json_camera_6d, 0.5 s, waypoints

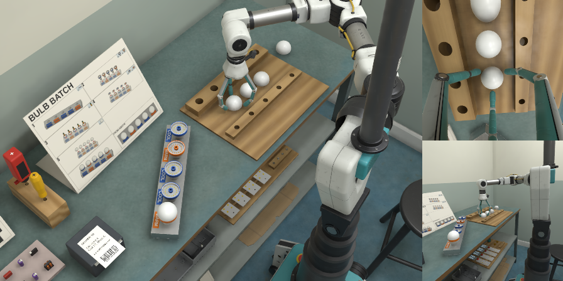R 79 -136 1948, 0 62 79, 25 76 -60, 66, tips 0 -39 200, 34 19 200, -34 20 199. Base. Camera 1488, 0 -61 -79
{"arm": {"position": [0.079, -0.136, 1.948], "rotation": [0.969, -0.195, 0.152, 0.247, 0.762, -0.599], "gripper": 0.066, "thumb": [0.000, -0.039, 0.200], "index": [0.034, 0.019, 0.200], "middle": [-0.034, 0.020, 0.199]}, "base": [0.000, 0.000, 0.000]}

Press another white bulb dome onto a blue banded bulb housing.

{"arm": {"position": [0.080, -0.136, 1.948], "rotation": [0.969, -0.195, 0.152, 0.247, 0.762, -0.599], "gripper": 0.048, "thumb": [0.000, -0.029, 0.200], "index": [0.025, 0.014, 0.200], "middle": [-0.027, 0.015, 0.199]}, "base": [0.000, 0.000, 0.000]}
